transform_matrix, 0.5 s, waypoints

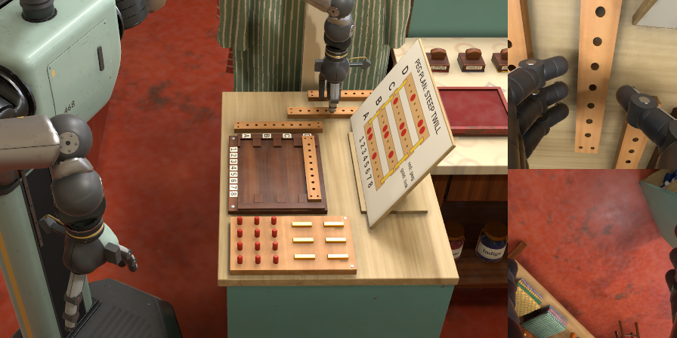R 421 -381 282, 0 0 -100, 0 100 0, 126, tips 0 -75 145, 23 74 147, 0 74 147, -23 74 147. L 471 606 32, -1 -1 -100, 46 -89 0, 40, tips 0 30 145, 23 -28 147, 0 -28 147, -23 -28 147. Base. Camera 1007 -999 1300, -32 67 -67, 90 44 1
right matrix: -1.000 -0.001 -0.005 0.421 -0.001 1.000 0.001 -0.381 0.005 0.001 -1.000 0.282; gripper: 0.126; thumb: 0.000 -0.075 0.145; index: 0.023 0.074 0.147; middle: 0.000 0.074 0.147; ring: -0.023 0.074 0.147
left matrix: 0.887 0.462 -0.008 0.471 0.462 -0.887 -0.009 0.606 -0.011 0.004 -1.000 0.032; gripper: 0.040; thumb: 0.000 0.030 0.145; index: 0.023 -0.028 0.147; middle: 0.000 -0.028 0.147; ring: -0.023 -0.028 0.147
base: 0.000 0.000 0.000

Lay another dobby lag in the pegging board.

right matrix: -1.000 -0.001 -0.004 0.421 -0.001 1.000 0.002 -0.381 0.004 0.002 -1.000 0.282
left matrix: 0.887 0.462 -0.006 0.473 0.462 -0.887 -0.003 0.606 -0.007 -0.001 -1.000 0.012; gripper: 0.039
